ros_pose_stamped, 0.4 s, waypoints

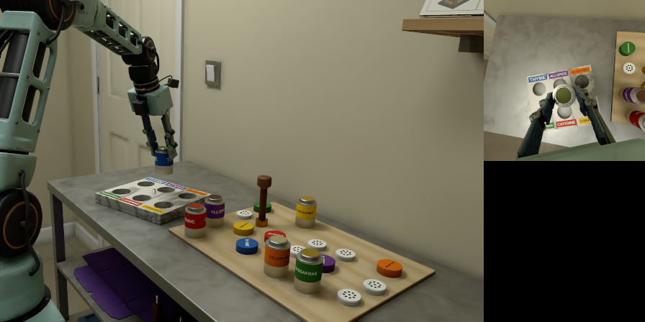R 505 319 164, 32 12 -94, 37 -93 1, 48. Base. Camera -78 -723 450, 62 74 -25, 77 -63 5
pose: {position: {x: 0.5054, y: 0.3186, z: 0.1638}, orientation: {x: -0.967, y: -0.188, z: -0.169, w: 0.030}}
gripper: {position: 0.0480}
base: {forward: 0.0000, left: 0.0000, turn_left: 0.000}

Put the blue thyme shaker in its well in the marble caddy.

pose: {position: {x: 0.5064, y: 0.4124, z: 0.1429}, orientation: {x: -0.959, y: -0.224, z: -0.168, w: 0.039}}
gripper: {position: 0.0336}
base: {forward: 0.0005, left: 0.0006, turn_left: 0.000}
